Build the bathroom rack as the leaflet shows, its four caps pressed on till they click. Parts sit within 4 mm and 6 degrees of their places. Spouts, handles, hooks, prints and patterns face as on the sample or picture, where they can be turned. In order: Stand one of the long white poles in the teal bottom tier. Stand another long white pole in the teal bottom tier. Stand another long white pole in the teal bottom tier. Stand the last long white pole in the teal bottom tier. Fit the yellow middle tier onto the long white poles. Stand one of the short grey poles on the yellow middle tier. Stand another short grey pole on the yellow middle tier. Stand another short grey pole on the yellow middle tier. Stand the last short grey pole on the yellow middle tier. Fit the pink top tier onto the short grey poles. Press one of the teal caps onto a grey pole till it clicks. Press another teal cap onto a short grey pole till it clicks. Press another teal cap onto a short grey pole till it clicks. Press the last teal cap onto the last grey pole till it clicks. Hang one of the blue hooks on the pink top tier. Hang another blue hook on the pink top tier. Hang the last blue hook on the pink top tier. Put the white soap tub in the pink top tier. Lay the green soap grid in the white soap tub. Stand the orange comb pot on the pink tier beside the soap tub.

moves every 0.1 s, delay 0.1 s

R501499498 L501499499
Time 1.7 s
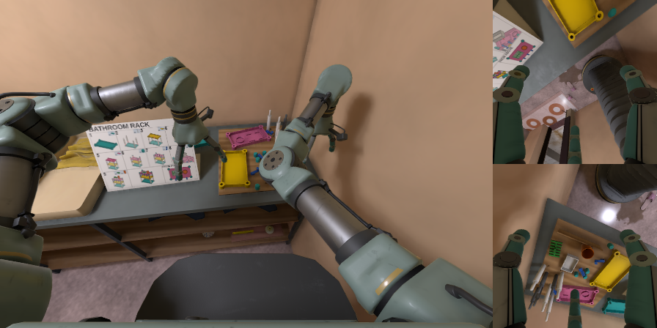C548 R559608366500600500400500501142t500418647i571541647m429541647e523577313 L463598345500600500600500499142t500582647i571459647m429459647e401546312 E500547

B502501503
B508502510
B516504520
L499500501 B524506531
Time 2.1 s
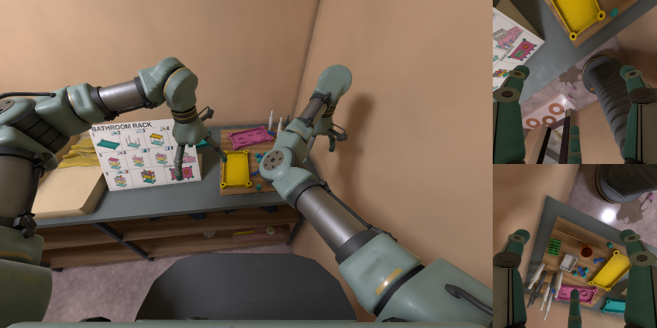C548 R559608367500600500400500501142t500418647i571541647m429541647e523577314 L462598345500600500600500499142t500582647i571459647m429459647e401546314 E500547

B532509540
B538511548
B543512554
B546513559
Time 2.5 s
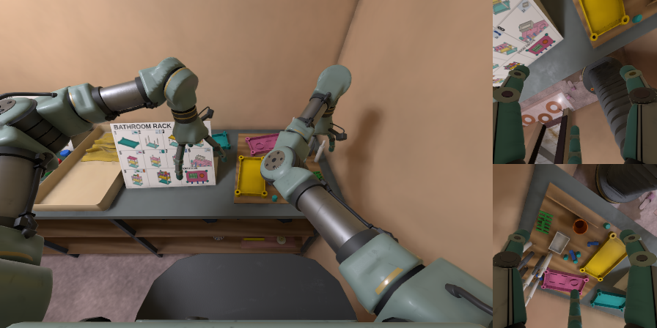C548 R559608367500600499400500501142t500418647i571541647m429541647e525578311 L462598345500600500600500499142t500582647i571459647m429459647e403546312 E500547

B548514562
B548515562
B548515561
B546514559
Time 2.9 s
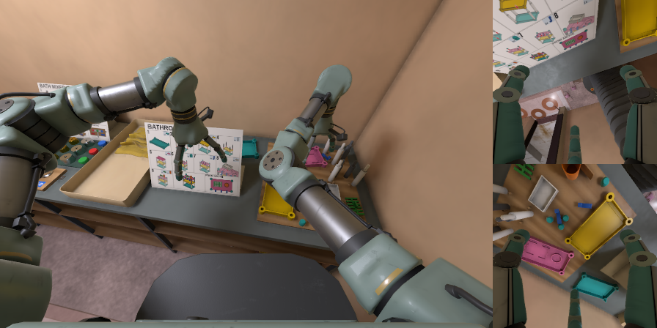C548 R559608366500600499400500501142t500418647i571541647m429541647e525577310 L462598344500600500600500499142t500582647i571459647m429459647e403546311 E500547

B542512554
B537511547
B531509539
B524507531
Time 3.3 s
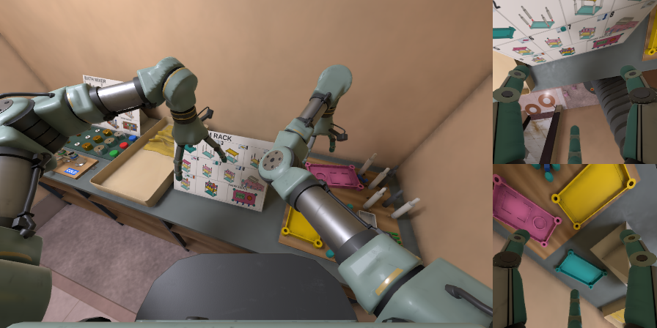C548 R559608366500600499400500501142t500418647i571541647m429541647e524577310 L463598344500600499600500499142t500582647i571459647m429459647e402546310 E500547

B515504521
B507502510
hold
hold
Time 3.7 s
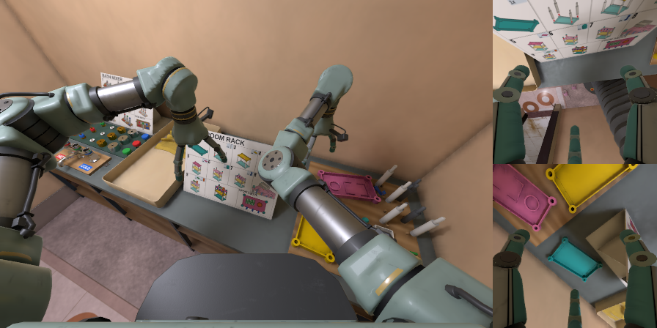C548 R560608365500600499400500501142t500418647i571541647m429541647e523577312 L463598343500600500600500499142t500582647i571459647m429459647e401546311 E500547

hold
hold
hold
hold
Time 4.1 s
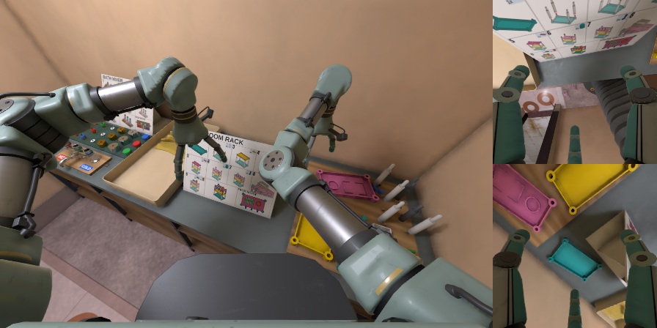C548 R559608367500600500400500501142t500418647i571541647m429541647e522577314 L462598345500600500600500499142t500582647i571459647m429459647e400546313 E500547

hold
hold
hold
hold
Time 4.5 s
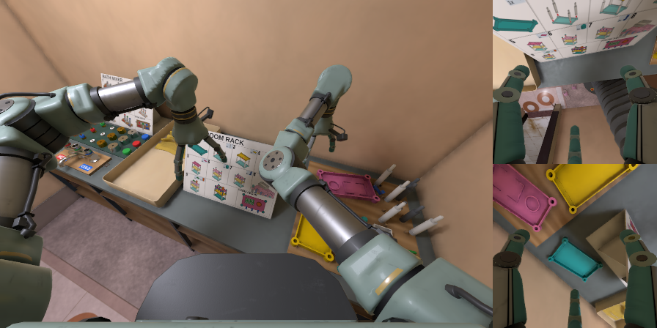C548 R559608366500600499400500501142t500418647i571541647m429541647e523577313 L463598344500600500600500499142t500582647i571459647m429459647e401546312 E500547

hold
R501499499
R501502499e505505501 L501502499e502504501
R501507498e504509501 L501507498e502509501
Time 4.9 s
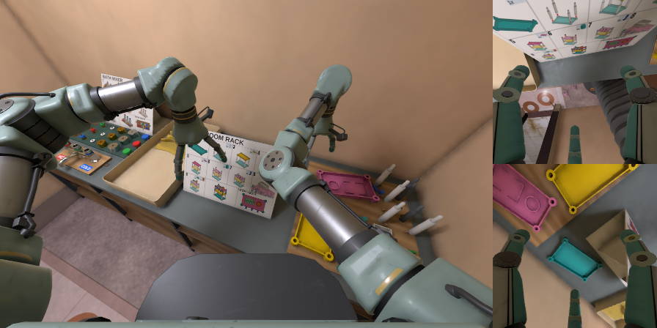C548 R559608366500600500400500501142t500418647i571541647m429541647e523577313 L462598345500600500600500499142t500582647i571459647m429459647e401546312 E500547

R501510498e504513501 L501510498e502512501
R501508498 L501508498e502510501
hold
hold
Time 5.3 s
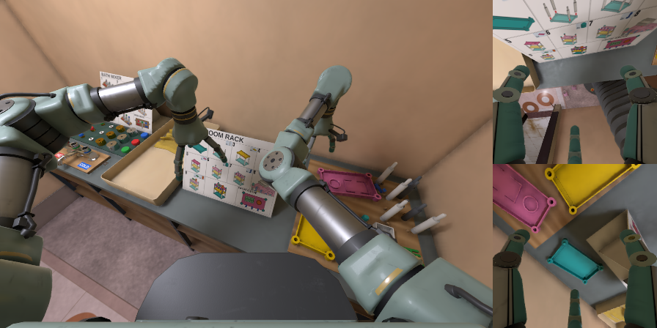C548 R559608366500600499400500501142t500418647i571541647m429541647e523577313 L462598344500600500600500499142t500582647i571459647m429459647e401546312 E500547

hold
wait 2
L501499499
E488499
E462497
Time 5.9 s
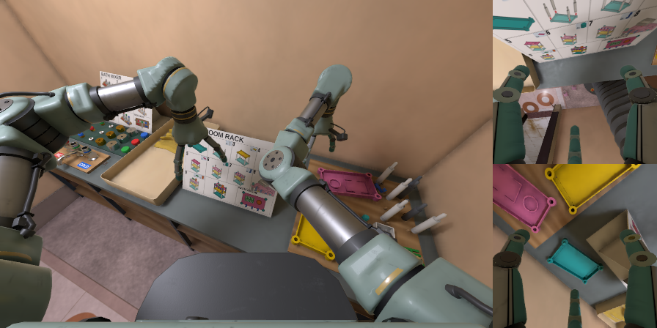C548 R559608366500600500400500501142t500418647i571541647m429541647e522577313 L462598344500600500600500499142t500582647i571459647m429459647e401546312 E500547

E429495
E406493
E402493
E421494
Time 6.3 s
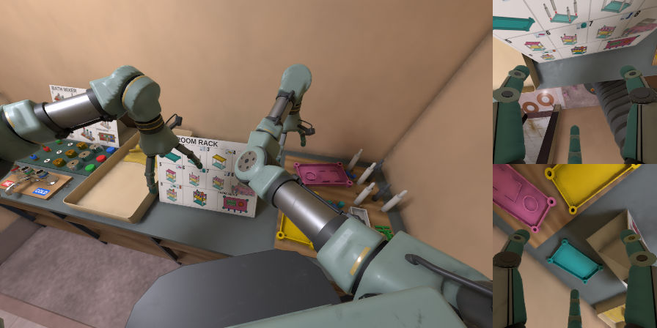C547 R528608376500600500402500479142t500418647i571541647m429541647e504577316 L438598334500600500598500521142t500582647i571459647m429459647e385546288 E488546

hold
hold
hold
hold
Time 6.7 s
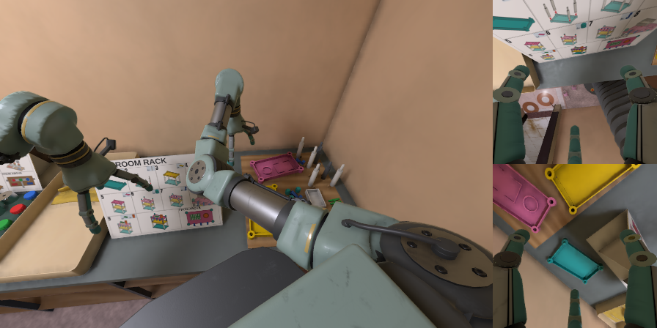C546 R488609378500600500411500454142t500418647i571541647m429541647e480578314 L413599313500600500589500546142t500582647i571459647m429459647e373547256 E472545

hold
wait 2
R503497499
R508493501501503499500
R518484503503508496500
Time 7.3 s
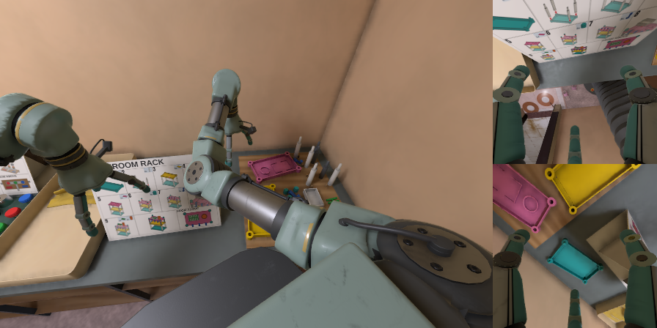C546 R487608378500600500412500453142t500418647i571541647m429541647e480578314 L412599313500600500588500547142t500582647i571459647m429459647e373547255 E472545

R532473506505515492500
R547460507507522489500
R561448504509529487500
R573437497510536486500
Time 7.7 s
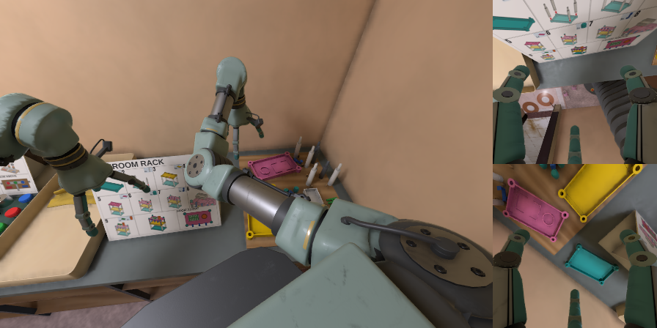C546 R499599380511599505405512472142t500418647i571541647m429541647e480575316 L412599313500600500588500547142t500582647i571459647m429459647e373547255 E472545

R582429486510542485500
R587424472510548485500
R587423457509552485500
R583425441508556487500
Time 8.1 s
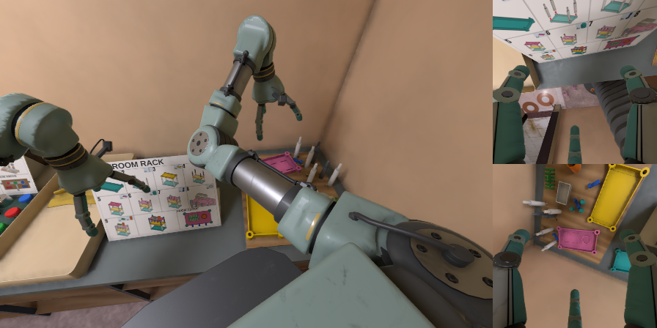C546 R528574374531595506408529525142t500418647i571541647m429541647e483563322 L412599313500600500588500547142t500582647i571459647m429459647e373547255 E472545

R576431427505557489500
R565439416503557492500
R551448411500555495500e516455509
R537457410498552497500e515458506
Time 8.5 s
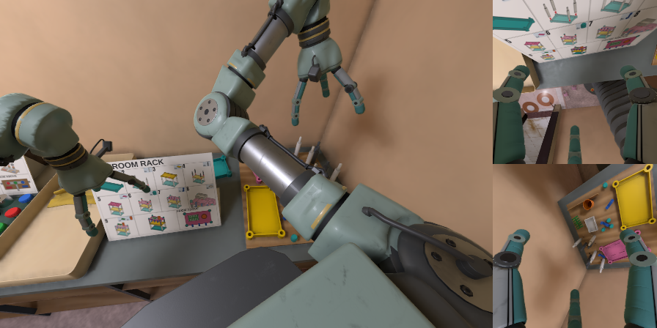C546 R555548344539590483457534583142t500418647i571541647m429541647e490544328 L412599313500600500588500547142t500582647i571459647m429459647e373547255 E472545

R525466415496547499500e515461504
R515473423495542500500e513467502
R508479434494535502500e512472501
R502484446494528502500e510478500
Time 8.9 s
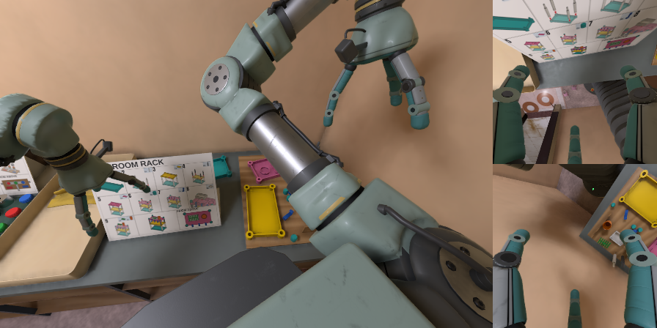C546 R561539319526589464500537593142t500418647i571541647m429541647e494533330 L412599313500600500588500547142t500582647i571459647m429459647e373547255 E472545

R500489461495520502500e507484499
R499493475496513502500
R500496488498506501500
hold
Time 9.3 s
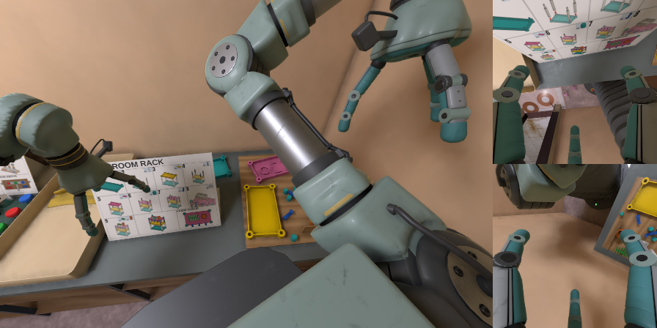C546 R560535305514588454521543588142t500418647i571541647m429541647e498526330 L412599313500600500588500547142t500582647i571459647m429459647e373547255 E472545

hold
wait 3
R502499498
R502499497
hold
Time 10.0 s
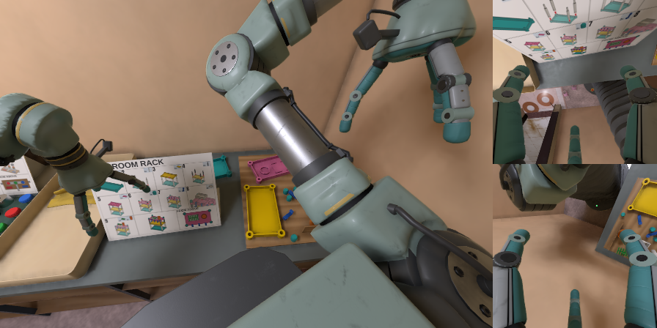C546 R561535305514588454521543588142t500418647i571541647m429541647e498525330 L412599313500600500588500547142t500582647i571459647m429459647e373547255 E472545

hold
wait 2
R502498498500501500500
R502496496500503499500
R503493491499506497500
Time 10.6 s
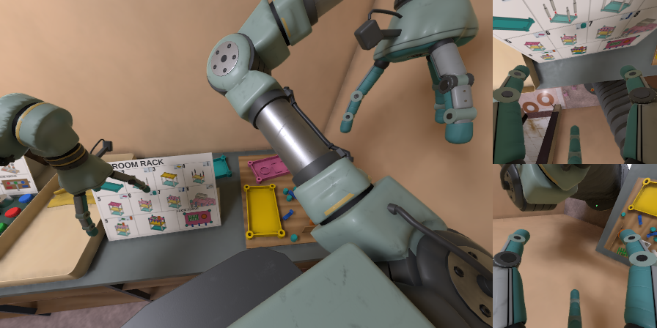C546 R561534304514588454522543588142t500418647i571541647m429541647e499525330 L412599313500600500588500547142t500582647i571459647m429459647e373547255 E472545

R504490486499510494500e508505507
R504486481498515492500e513507511
R502483478498519490500e517508513
R499480474497523488500e520508514
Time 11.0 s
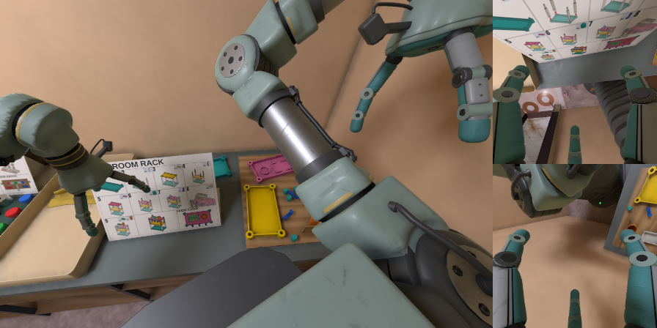C546 R562531300514586451537542583142t500418647i571541647m429541647e502526332 L412599313500600500588500547142t500582647i571459647m429459647e373547255 E472545

R495478471496526486500e523510515
R489477469496530484500e527511516
R483477469496533482500e529512516
R475479471496536481500e533515517
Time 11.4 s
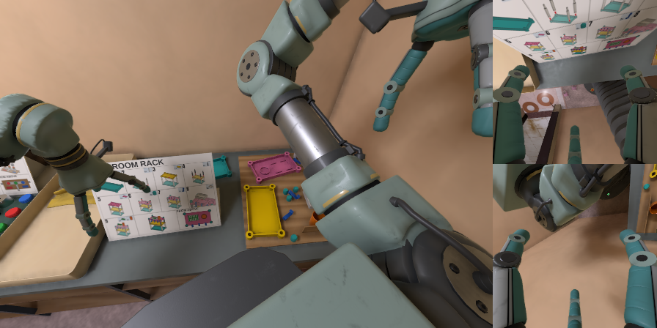C546 R559523290511581443568535564142t500418647i571541647m429541647e511528338 L412599313500600500588500547142t500582647i571459647m429459647e373547255 E472545

R468482474495539480500e536515516
R461486480495541479500e539516515
R455491486495542478500e540519514
R450498494496543477500e543519512
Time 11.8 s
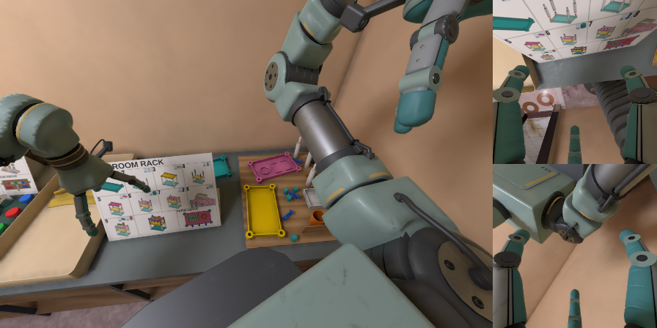C546 R546517281502576435596516522142t500418647i571541647m429541647e524533343 L412599313500600500588500547142t500582647i571459647m429459647e373547255 E472545

R447506503496543477500e545520510
R447514512497543476500e546520508
R450521519497542476500e547521506
R455529526498541476500e547519503
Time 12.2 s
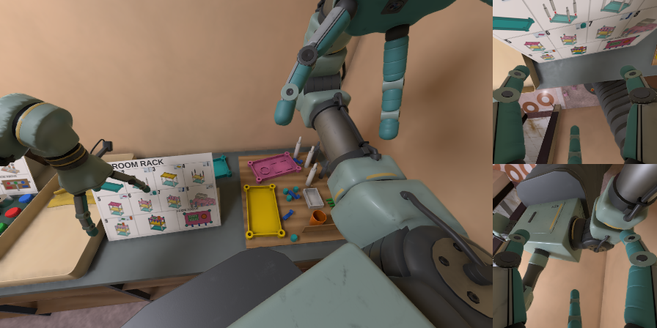C546 R527520284490575434594486470142t500418647i571541647m429541647e540539347 L412599313500600500588500547142t500582647i571459647m429459647e373547255 E472545

R462536531499539476500e546520501
R470541534499536477500e543516498
R478544535500533477500e543514496
R485545534500530479500e540514495
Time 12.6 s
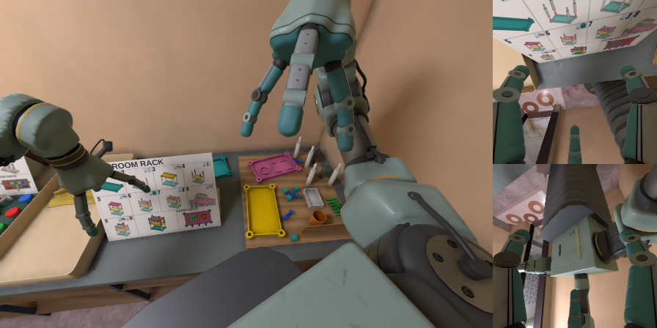C546 R513533295483577439563460433142t500418647i571541647m429541647e555545347 L412599313500600500588500547142t500582647i571459647m429459647e373547255 E472545

R492544532500527480500e535512494
R497540528501524482500e530510494
R501537524501520484500e529506493
R503533519501517487500
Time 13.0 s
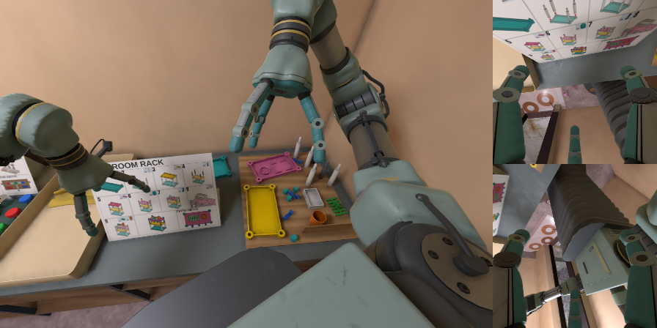C546 R510549307484581444527449418142t500418647i571541647m429541647e568550345 L412599313500600500588500547142t500582647i571459647m429459647e372547255 E472545

R504526514501513489500
R504518509501509492500
R503511505501505495500
hold
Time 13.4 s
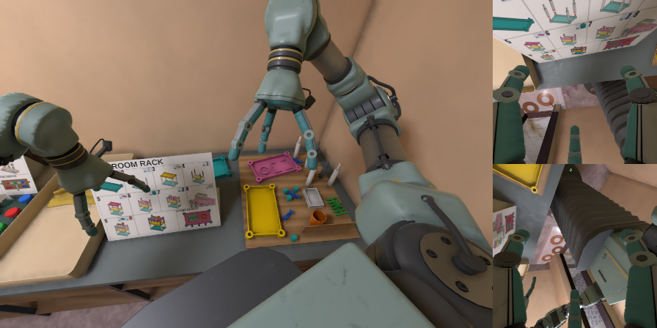C546 R512558313486583446507447416142t500418647i571541647m429541647e575551343 L412598313500600500588500547142t500582647i571459647m429459647e372547255 E472545

hold
R500498498500500500500
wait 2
R500499498
hold
R499499498
R498499497
hold
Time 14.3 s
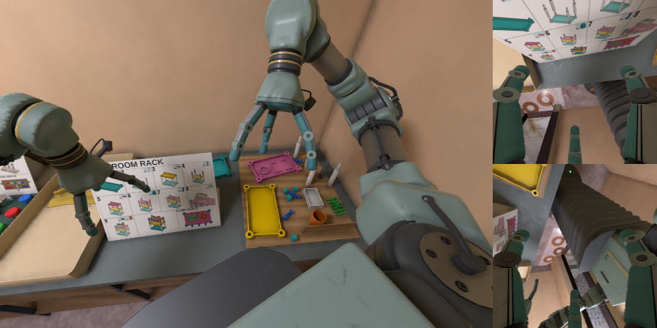C546 R512559314486583447505447415142t500418647i571541647m429541647e576552343 L412598313500600500588500547142t500582647i571459647m429459647e372547255 E472545

hold
hold
hold
R500499499500501500500
R498499502500503499500
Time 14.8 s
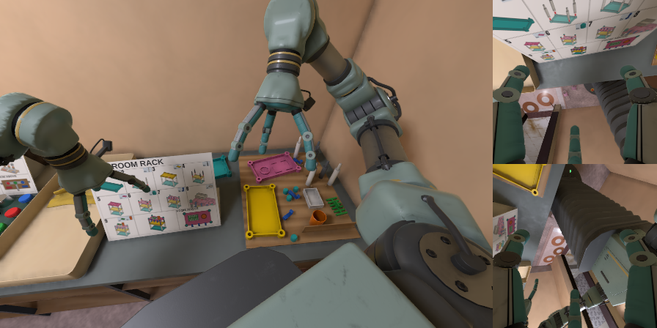C546 R512559313486583447506447415142t500418647i571541647m429541647e576552343 L412598313500600500588500547142t500582647i571459647m429459647e372547255 E472545

R495501508499506498500e500497500
R491503517498510497500e502495499 Le501500502
R487506526497516496500e504493499 Le501500501
R486511536497521494500e505493498
